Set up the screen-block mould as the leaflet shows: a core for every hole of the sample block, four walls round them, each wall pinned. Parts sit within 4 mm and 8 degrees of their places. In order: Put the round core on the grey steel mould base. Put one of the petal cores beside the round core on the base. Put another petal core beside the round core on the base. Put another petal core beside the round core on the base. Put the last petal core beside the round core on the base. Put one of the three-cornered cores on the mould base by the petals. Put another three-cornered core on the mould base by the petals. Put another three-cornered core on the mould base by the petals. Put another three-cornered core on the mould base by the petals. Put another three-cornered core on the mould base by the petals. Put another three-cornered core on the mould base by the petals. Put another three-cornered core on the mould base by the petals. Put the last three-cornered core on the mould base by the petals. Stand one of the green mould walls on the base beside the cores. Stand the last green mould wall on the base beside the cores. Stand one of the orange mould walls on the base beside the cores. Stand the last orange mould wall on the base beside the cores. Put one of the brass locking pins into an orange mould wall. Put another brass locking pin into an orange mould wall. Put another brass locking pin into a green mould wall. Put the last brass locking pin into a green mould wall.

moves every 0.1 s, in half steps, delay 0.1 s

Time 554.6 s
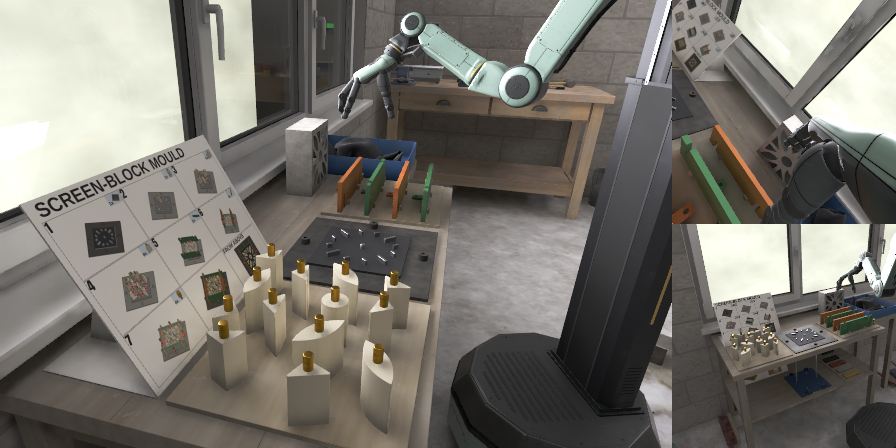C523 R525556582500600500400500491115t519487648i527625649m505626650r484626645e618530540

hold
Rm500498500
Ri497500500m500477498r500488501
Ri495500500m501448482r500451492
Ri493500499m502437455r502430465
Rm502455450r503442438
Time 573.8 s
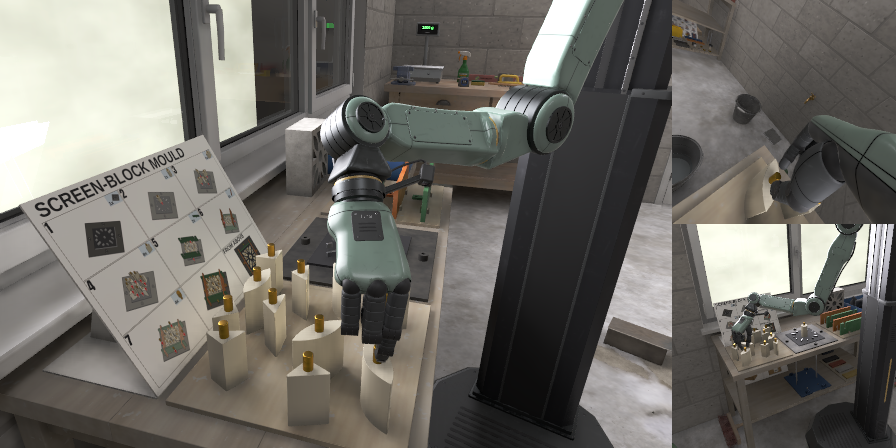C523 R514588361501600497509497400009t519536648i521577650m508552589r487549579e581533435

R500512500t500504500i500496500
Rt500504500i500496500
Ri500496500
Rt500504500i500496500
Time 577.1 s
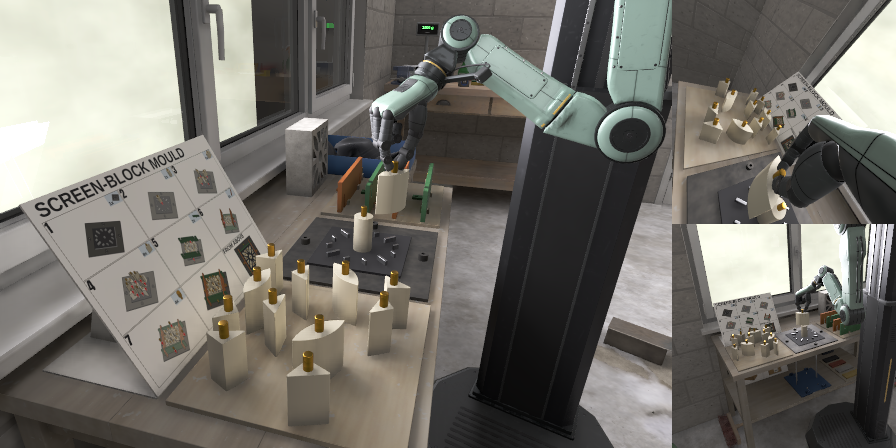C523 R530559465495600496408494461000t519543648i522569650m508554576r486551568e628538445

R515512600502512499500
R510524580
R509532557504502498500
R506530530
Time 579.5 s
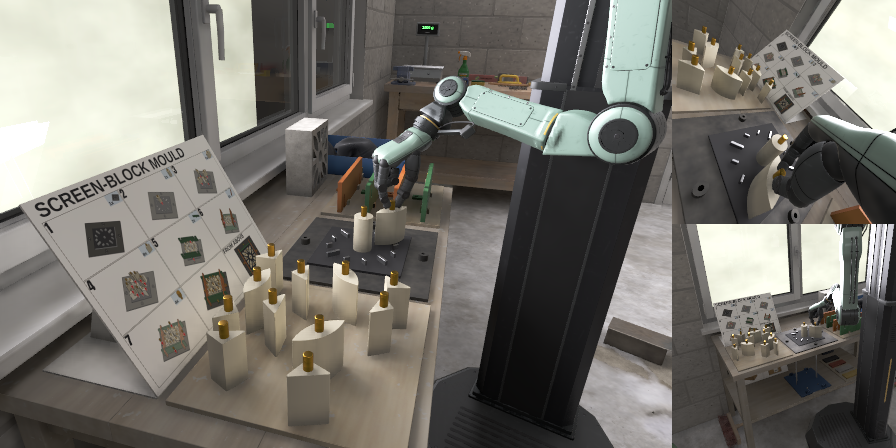C523 R533589487495600498404495473000t519543648i522569650m508554576r486551568e624538441

R500500500t502513496i502488496
R500502500t501504499i501496499
Rt500499500i500501500
R500498500
R500484500i500501500
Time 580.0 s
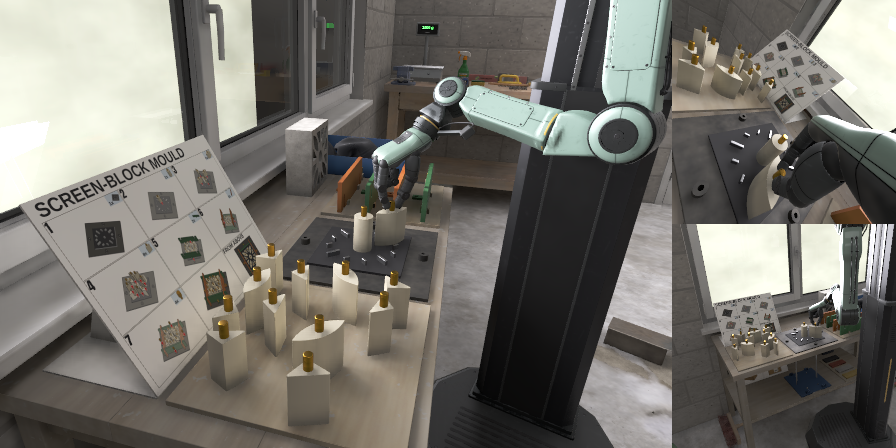C523 R533589487495600498404495473001t519542648i522570650m508554576r486551568e624538441

R499468498t500499500
R492452491500498500500t500497500i499503500
R482446477499496498500t500496500i499504500m500500501r500499501
R461458454499490498500i499504500m500500502r500498506
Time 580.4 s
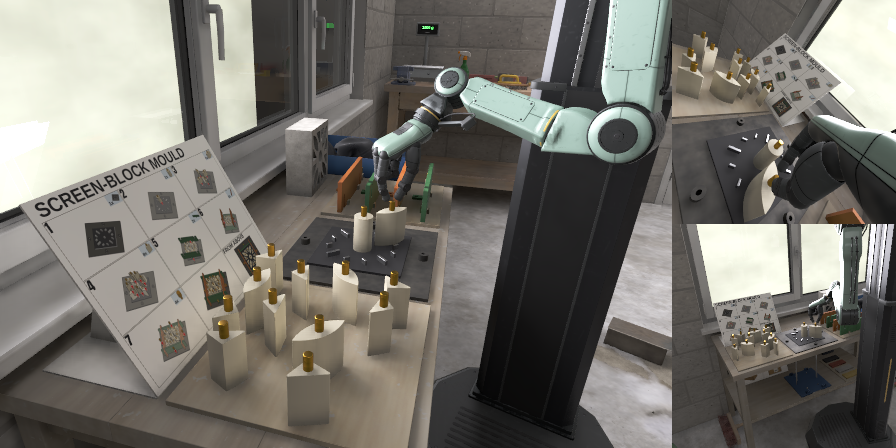C523 R533582486495600499404495472003t519540648i522572650m508554576r486551568e624538441

R442476429500484500500m500499508r500497508
R429490415498478501500t501499500i500502500m500499505r500498508
R427498410498476501500m500497506r500500505
R421502406498476501500m499498505r500500503
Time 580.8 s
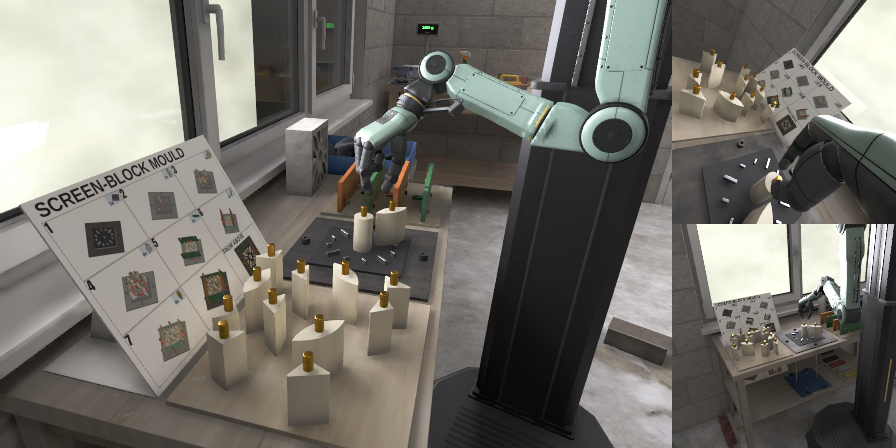C523 R521576473497600498408496461008t519537648i521576650m509553583r487548576e621539448

R416504401498474501500t500499500r500500502
R415504397499474503500
R414502395499474503500m500501502
R413502393498472501500
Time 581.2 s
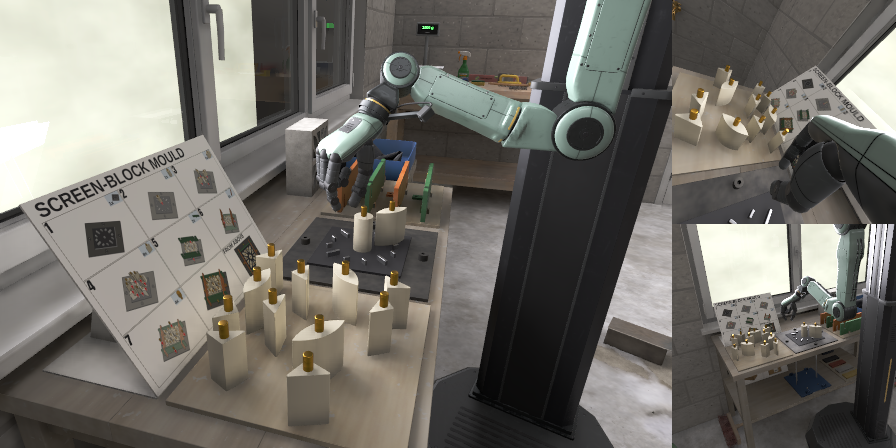C523 R503577451498600499417497445008t520536648i521577650m508550587r487548579e609540454

R411502394496472502500
R412504396497474503500m500501501
R416504399499474503500m500501501
R427502411498476501500
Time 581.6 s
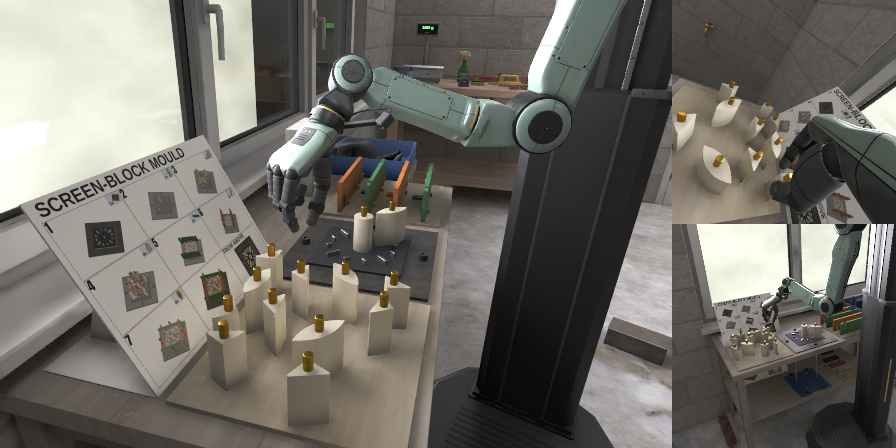C523 R484578428498600498430498429009t520536648i521577650m508551589r487548579e587536453

R441500427496482502500
R457500449497488503500
R471500469499492503500
R487500484
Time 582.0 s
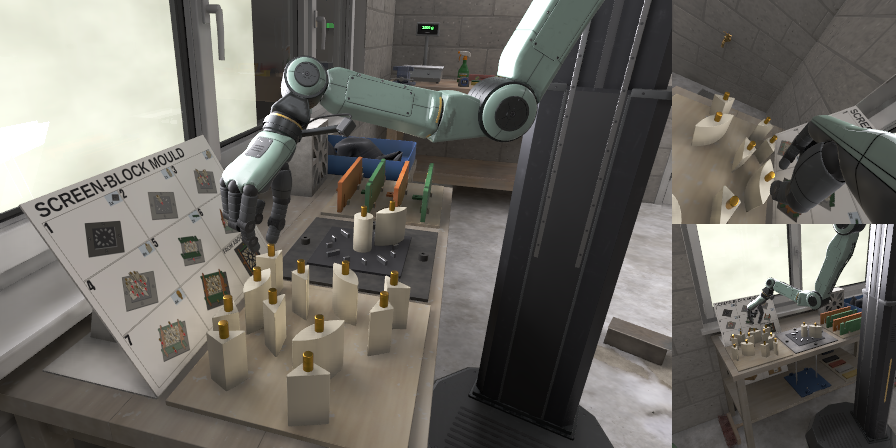C523 R471578412499600498441497419009t520536648i521577650m508552590r487548579e571530449

R496500495498498501500
hold
R500500500
hold
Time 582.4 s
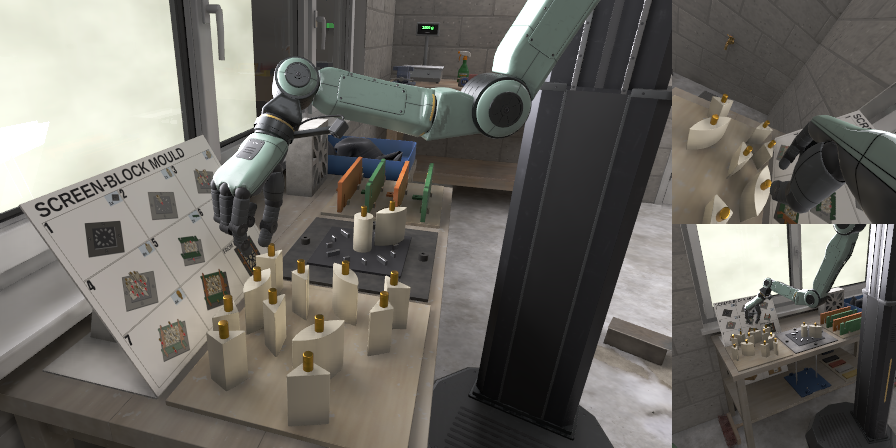C523 R469578409499600497443497418009t520536648i521577650m508552590r487548579e568529448

R500508500
R498520501
R501536502
R501548502t500499500
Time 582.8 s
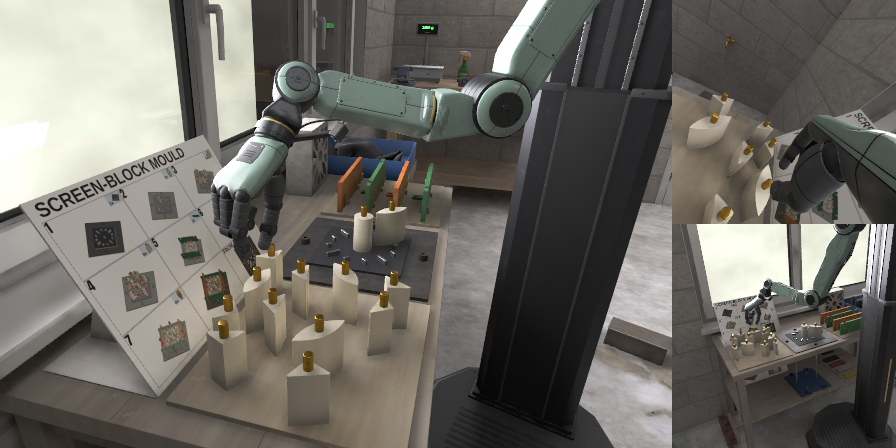C523 R469580409498600497443497418009t520536648i521577650m508552590r487548579e568529448

R500546500501500502500t500502500i500497500
R500532500t500504500i500496500
R502518499i500496500
Rt500503500i501496500
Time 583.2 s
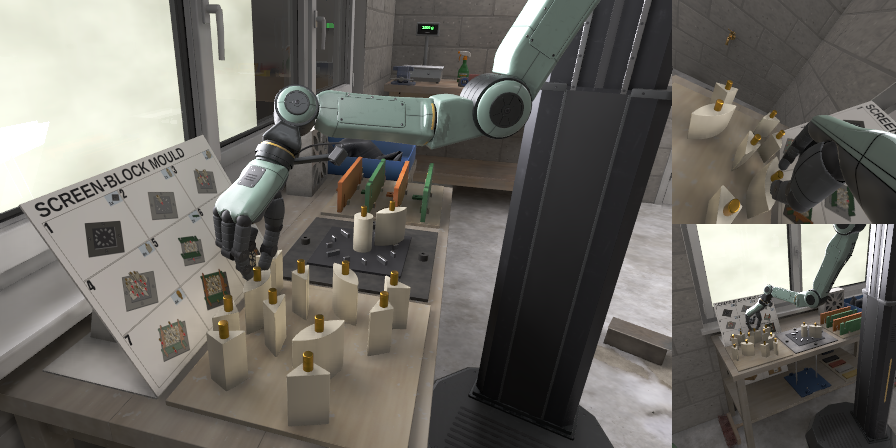C523 R469589410498600497443497418006t520538648i521574650m508552590r487548579e569530448

Rt500503500i501496500
R500500500i500496500
Rt500503500i499500500
Ri500496499
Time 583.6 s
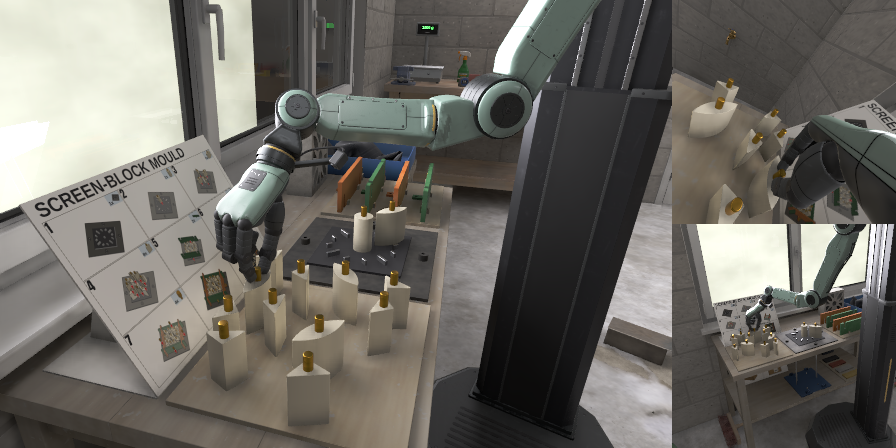C523 R469590409498600497443496418001t520541648i521570650m508552590r487548579e569530448

Rt501508497i502490496m500500497r500501498
Rt501514495i503483494m500499496r500500496
Rt501516495i503483494m500500496
R500490500t501516495m500500496r500500497
R500478500m500500496r500500497
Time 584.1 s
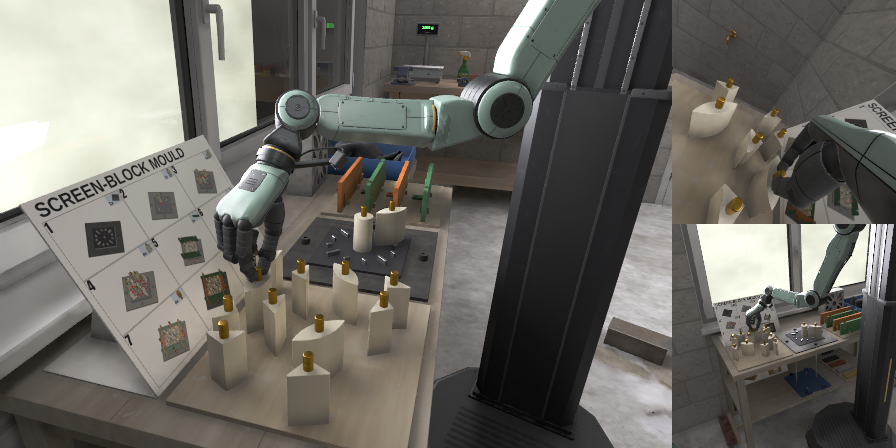C523 R469590409498600497443496418000t520542648i522568650m508552586r487548576e569530448

R500454500m500500496r500500497
R500430500m500500496r500501497
R500410500m500500496r500501497
R501400502
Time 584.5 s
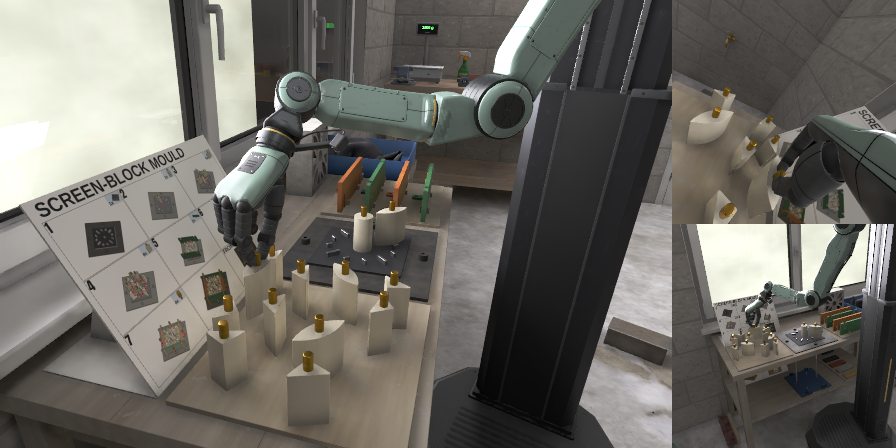C523 R469581409497600497443496418000t520542648i522568650m508552581r487549572e569530448

R505410513499502498500m500501497r500501497
R515432530499506498500
R532456560500518500500
R547476589500534500500m500501499r500501499
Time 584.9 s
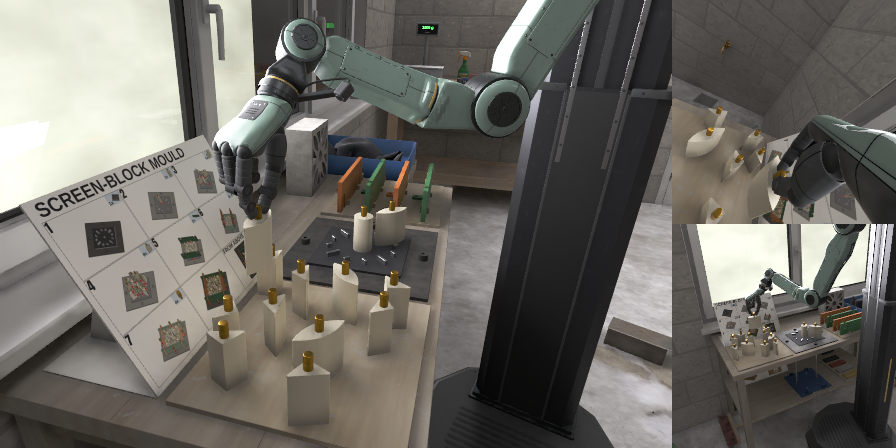C523 R471563413497600497441496419000t520542648i522568650m508553577r486550569e569530449

R559490608499546498500
R563496617499552498500
R564500619500554500500
R564502619500554500500
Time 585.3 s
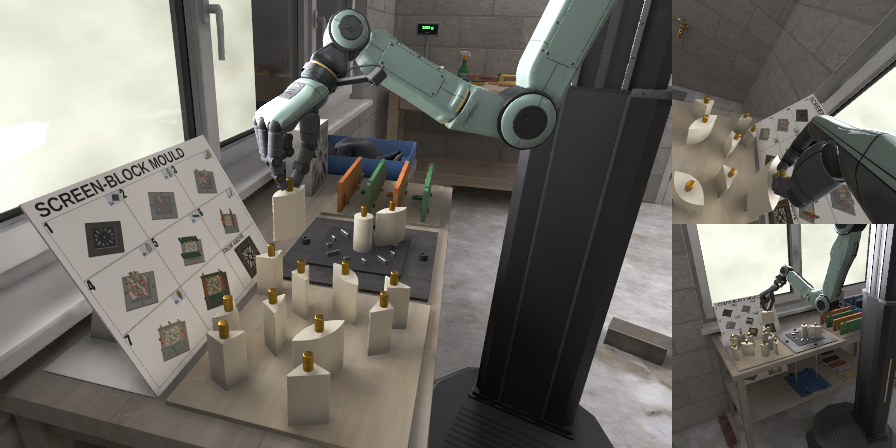C523 R482559435496600497419495442000t520542648i522568650m508554576r486551568e586536454

R559504614500544500500
R555506605502530499500
R546516587504516498500
R531530563
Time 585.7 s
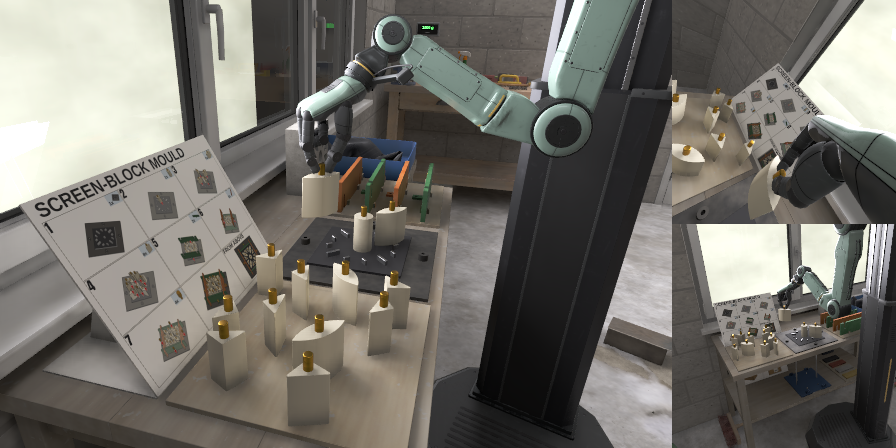C523 R496560459494600497405494471000t519542648i522568650m508554576r486551568e603539455

R518534538502502499500
R509528516
R504516505
R501506502
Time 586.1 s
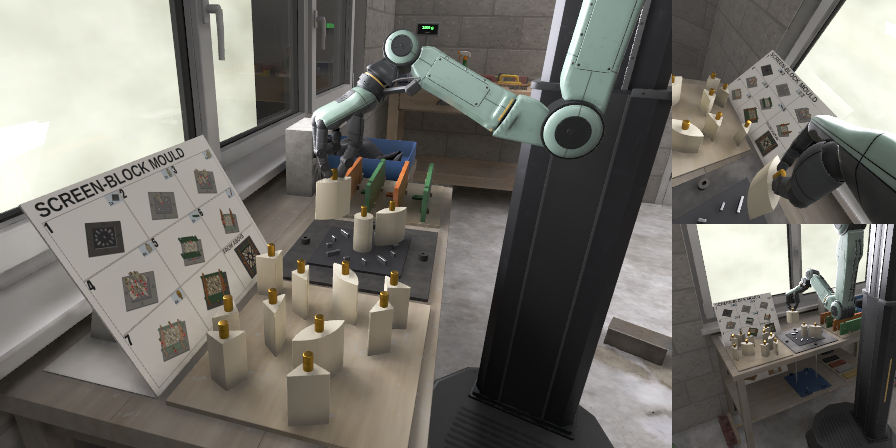C523 R500566469494600498404494474000t519542648i522568650m508554576r486551568e607540455

hold
hold
R500500500
R502506499502502499500
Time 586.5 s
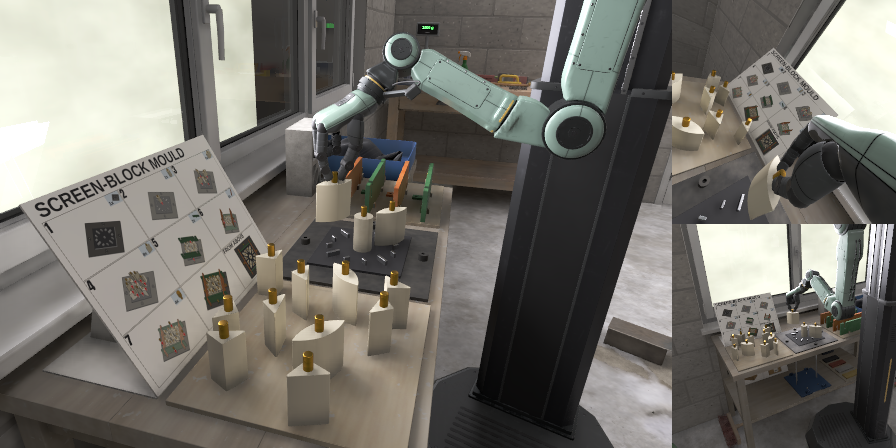C523 R500567469494600498404494474000t519542648i522568650m508554576r486551568e608540455

R501518497502504499500
R499536498499506498500t503516494i502485494
R499550498499508498500
R500554500
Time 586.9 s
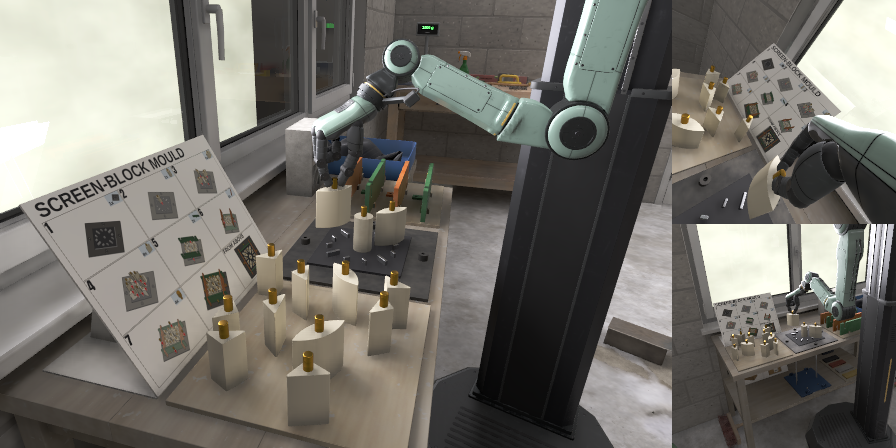C523 R500572469495600499403495476000t519542648i522568650m508554576r486551568e609540454

R502552499
R502540499
R502530499
R500522500
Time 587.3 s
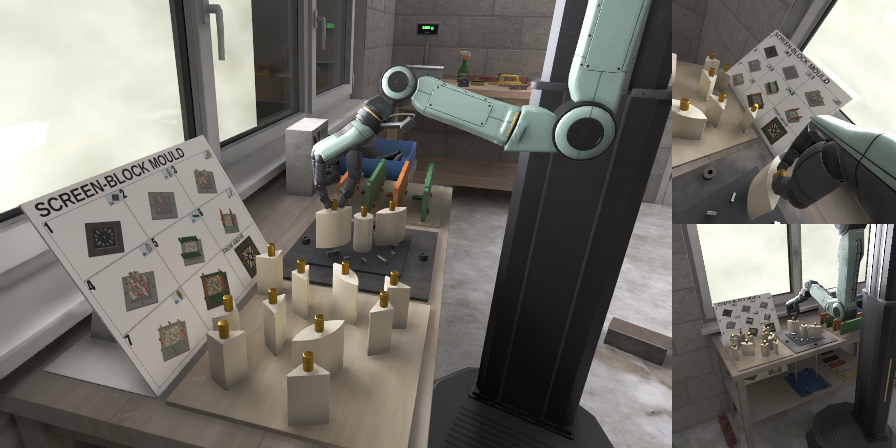C523 R500583468496600499402496478000t520543648i522568650m508554576r486551568e612540453

R500520500
R500516500
R500512500
R500506500
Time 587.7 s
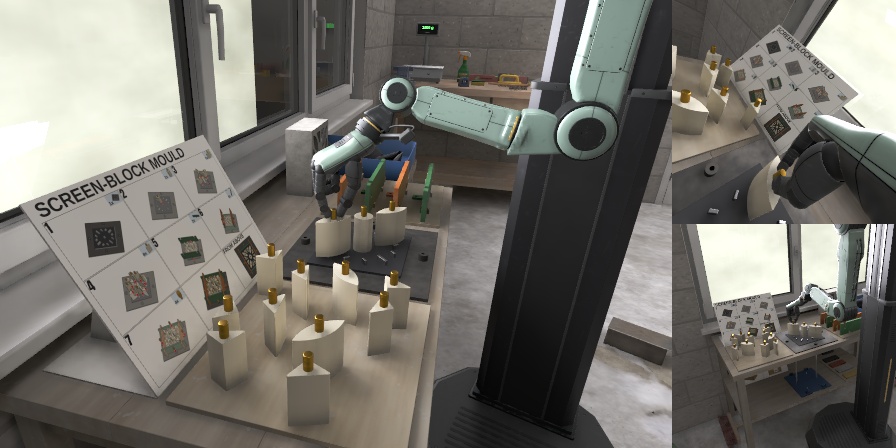C523 R500588468496600499402496478000t520543648i522568650m508554576r486551568e612540453

hold
hold
R502500499t502512496i502489496
R502502499t501504499i501496499
Rt500499500i500501500
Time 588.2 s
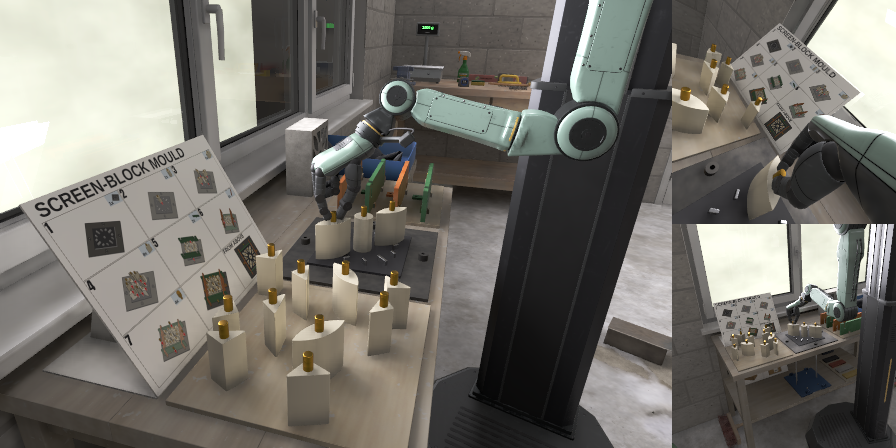C523 R500589468496600499402496478000t520542648i522569650m508554576r486551568e612540453

R500498500
R500486500
R500470500t500499500i499501500
R501454491500498500500t500497500i499503500
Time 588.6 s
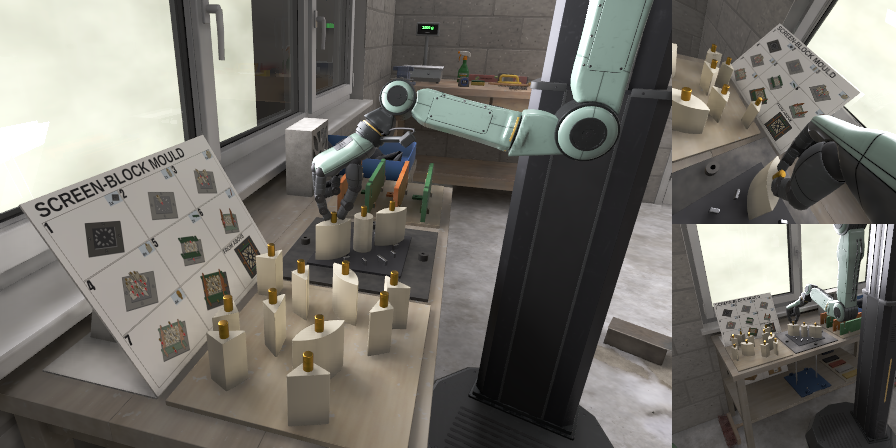C523 R500588468496600499402495478003t520540648i522570650m508554576r486551568e612540453

R502446475500494500500i499505500m500500501r500499501
R504456444499488498500t500497500m500498505r500498506
R509474414499482498500i500503500m500496506r500497508
R511492389500476500500i500502500m500500506r500498508
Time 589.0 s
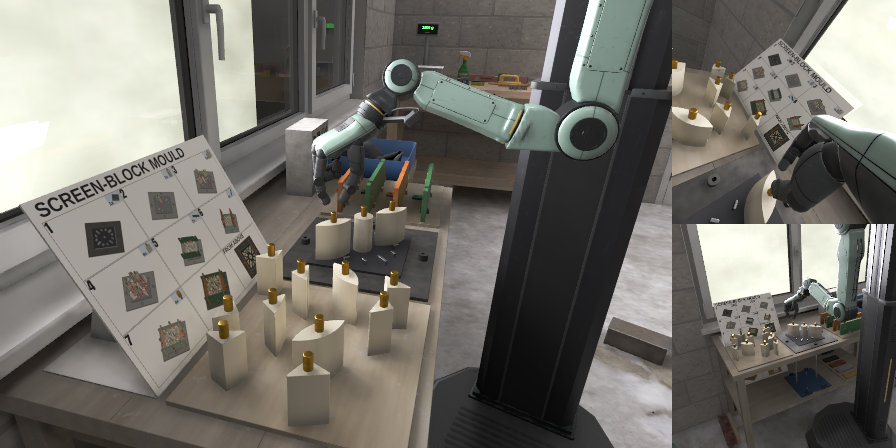C523 R501578462496600499404496474007t519537648i521574650m508553578r487550570e612540453

R512504375500472500500t500499501m500500505r500500506
R511506373499472498500
R511506378497474499500m500500503r500500502
R508504397497478499500m500500503
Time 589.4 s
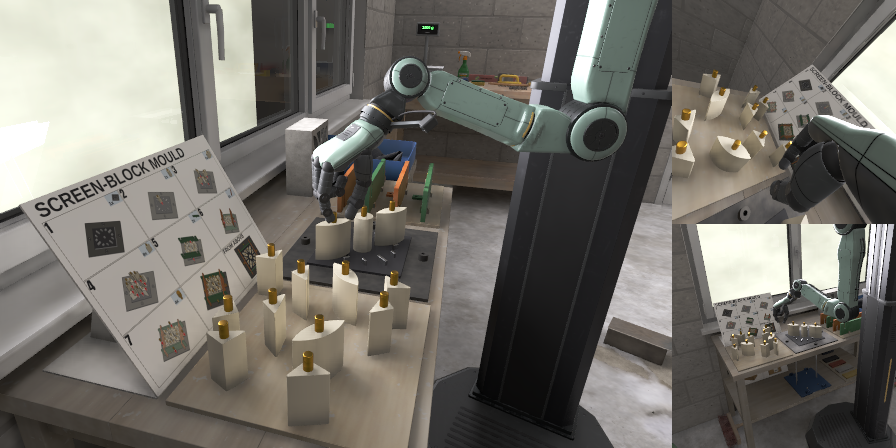C523 R503577436497600500410497456009t519536649i521577650m508552585r487549579e614540453

R507504419497482499500
R507504445498488501500m500500503
R504502468498492501500m500501502
R501500487
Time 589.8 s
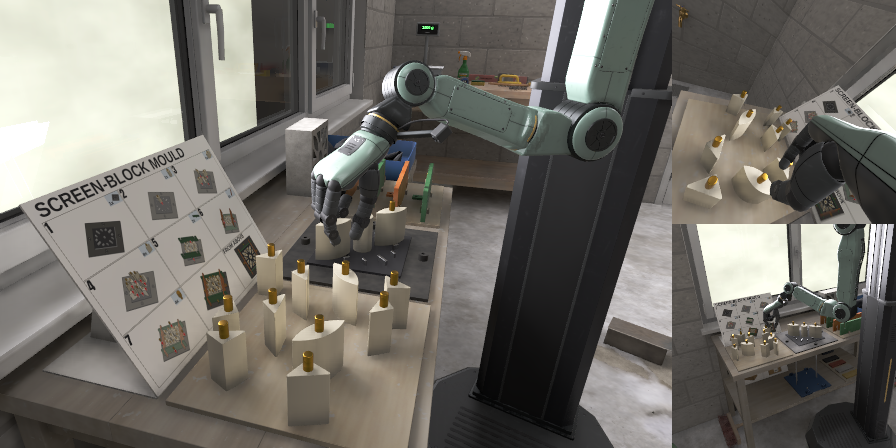C523 R505578418497600499417497444009t519536649i521577650m508552588r487548580e612540453

R500500496
hold
R500500500
R500502500
R500512500
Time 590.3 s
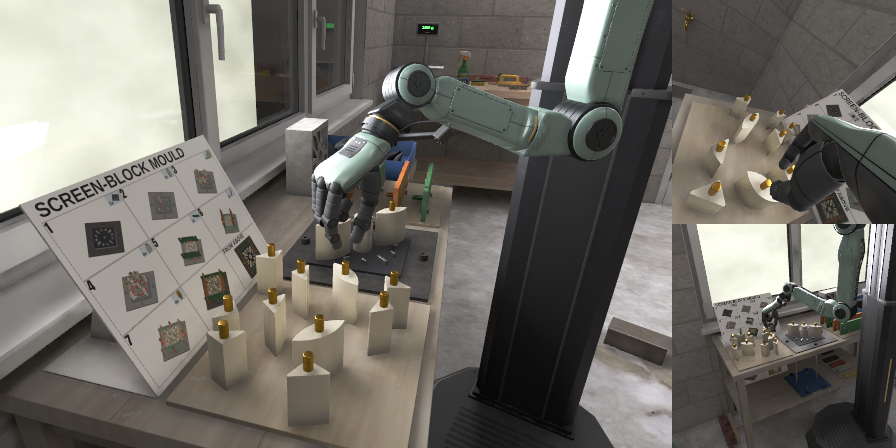C523 R505578416497600499418497443010t519536649i521577650m508553589r487548580e612540453

R500524500
R498542501
R498552501498500501500t500503500i500499500
R501542502t500506500i500496500
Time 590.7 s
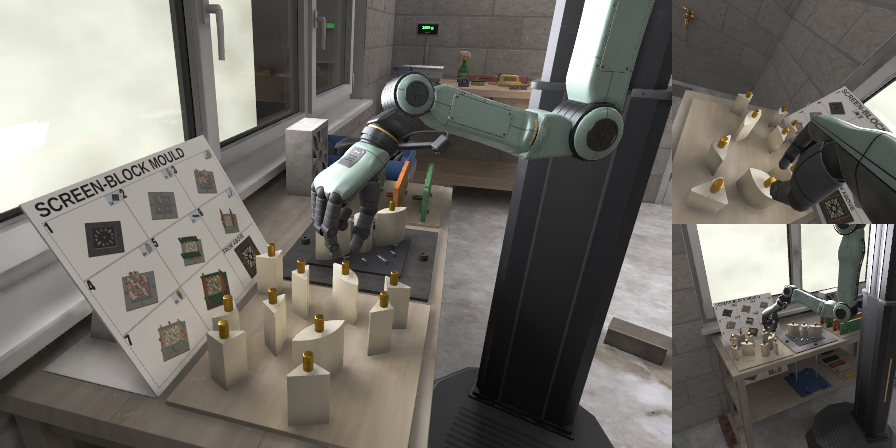C523 R505583416497600499418497443010t519536649i521577650m508553589r487548580e612540453

R503526501
R502512499t500505500i500496500
R500502500500500500500t500505499i500496500
Rt500505499i500496500
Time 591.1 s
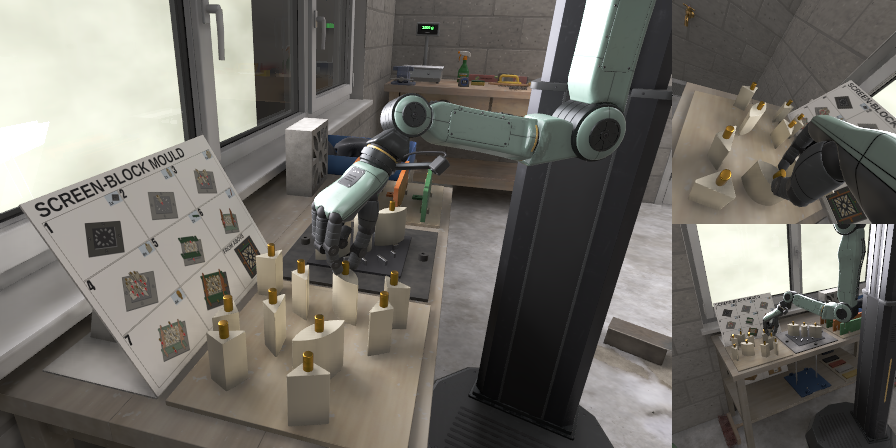C523 R505590416497600498418496443002t519541649i521573650m508553589r487548580e613540453

Rt500503499i500498499
R500500500t501509497i502491497m500500498r500500498
Rt502516495i503485495m500499496r500500496
Rt502518494i503483494
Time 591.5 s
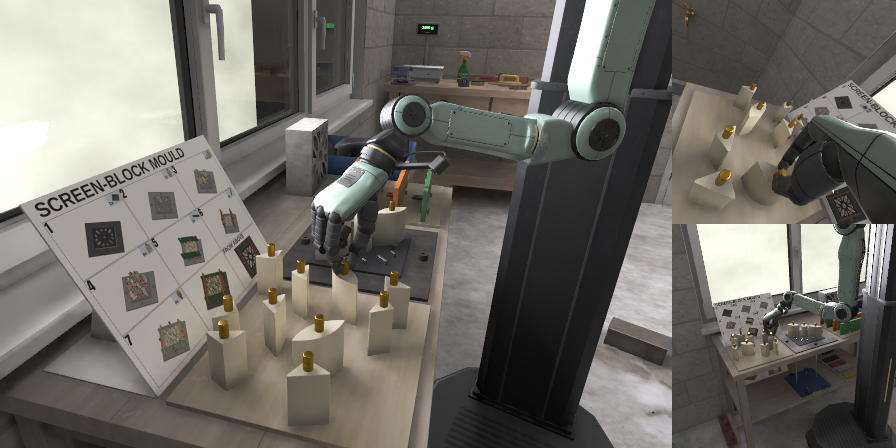C523 R505590416497600498418496443000t519543649i521571650m508553589r487548579e613540453

Rm500500496r500500496
R500496500m500500496r500500497
R500486500m500500496r500500497
R500472500m500500496r500501497
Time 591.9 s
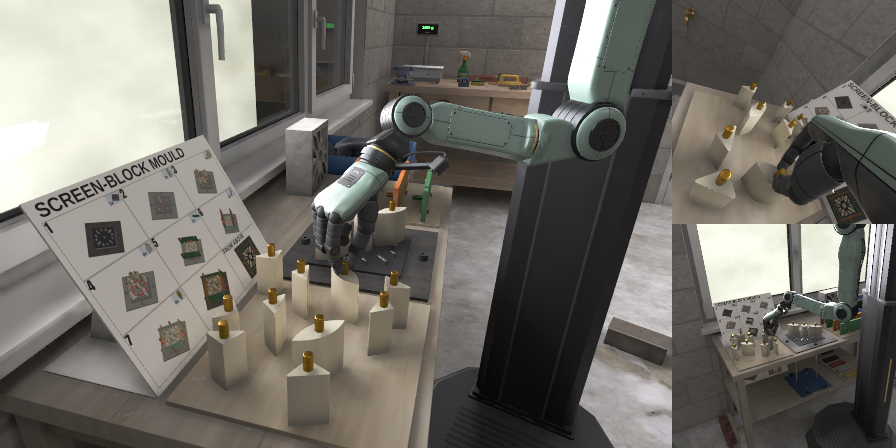C523 R505590416497600498418496443000t519544648i522570650m508552584r487548574e613540453

R500444500
R500420500m500500496r500501497
R500408500
R501406502m500501497r500501497
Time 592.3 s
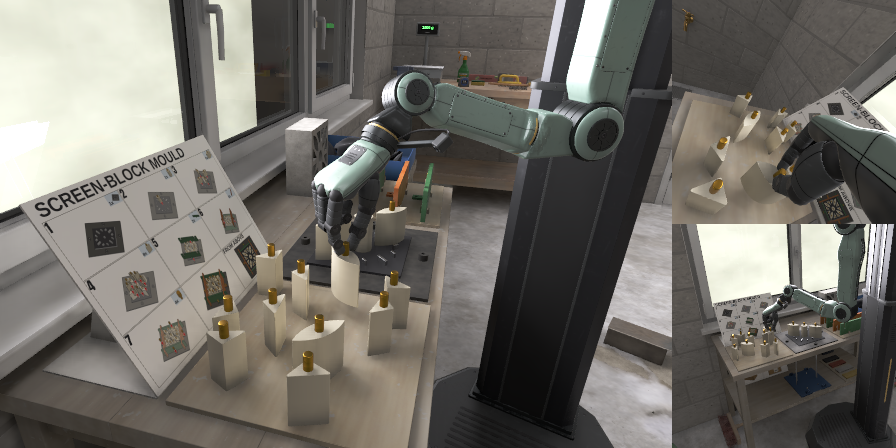C523 R505579416497600498418496443000t519544648i522570650m508552579r487549571e612540453

R507420517
R516440537
R530464565500498500500t503517494m500501499r500502499
R543480590500496500500
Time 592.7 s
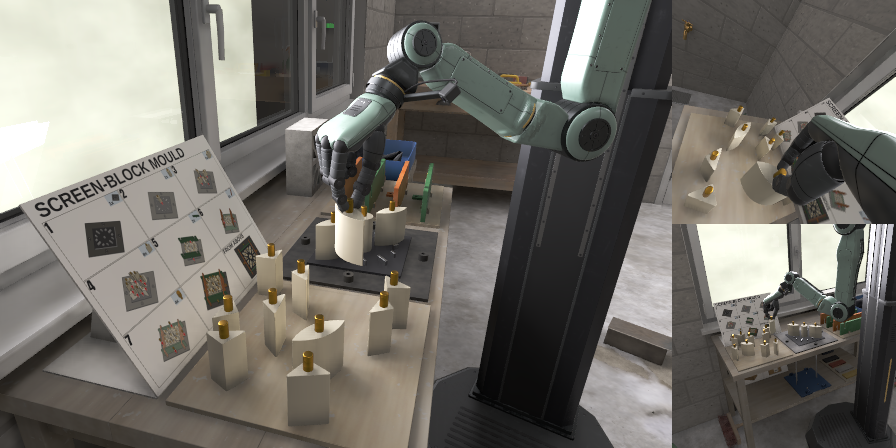C523 R507562420496600498418496443000t519544648i522570650m508553576r487550568e609540452

R547492600500496500500
R545498596500496500500
R542502593
R542506593500498500500
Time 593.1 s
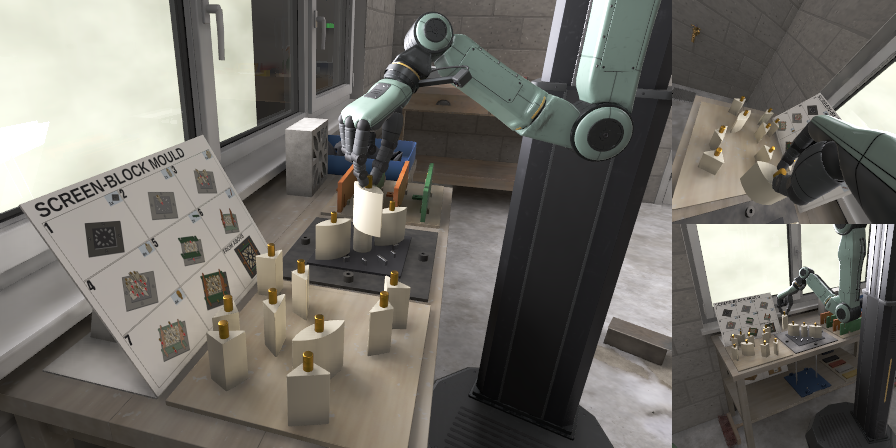C523 R517559440495600496420494440000t519544648i522570650m508554576r487552567e618540452

R539512588
R532524569
R521532545
R509530522
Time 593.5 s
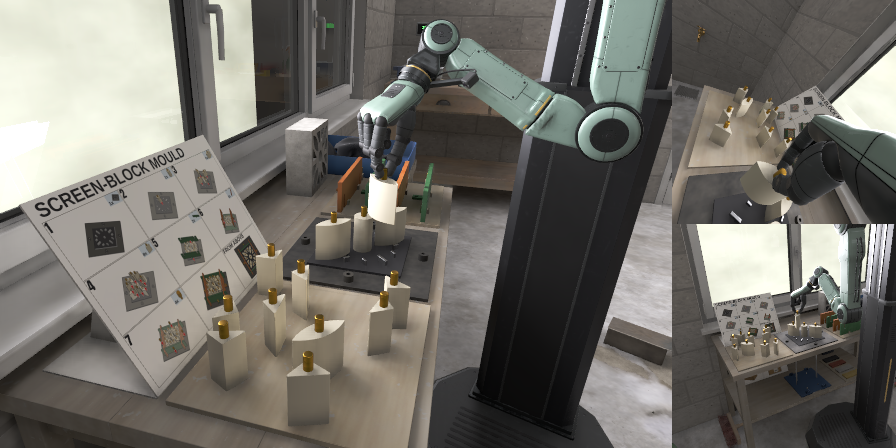C523 R525562458494600495420493440000t519544648i522570650m508554576r487552567e621539449

R503520507
R501510502
hold
hold
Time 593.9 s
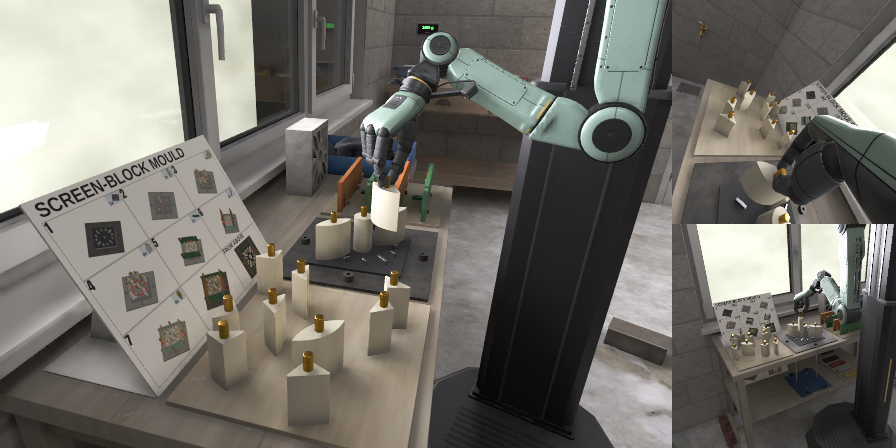C523 R526567461495600496420494440000t519544648i522570650m508554576r487552567e622539448

R502506499502500499500
R502518499502502499500
R500536500502506499500
R500550500502506499500
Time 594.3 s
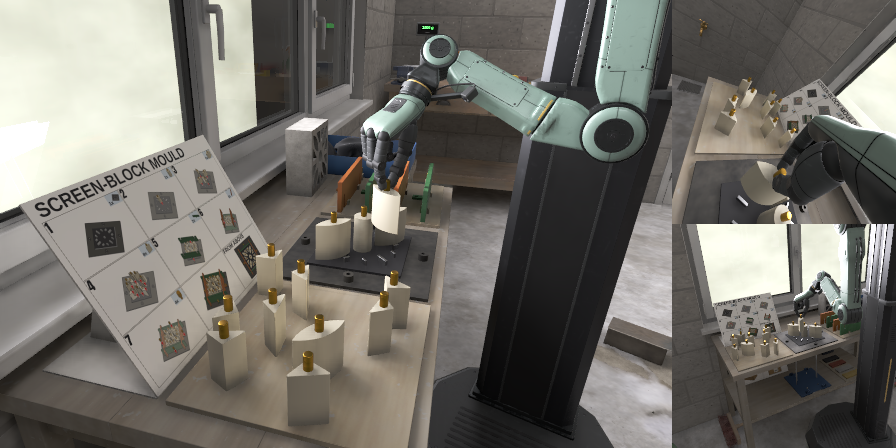C523 R526569461496600497420495440000t519544648i522570650m508554576r487552567e623539447

R502554499500504500500
R502552499
R501542502
R500530500
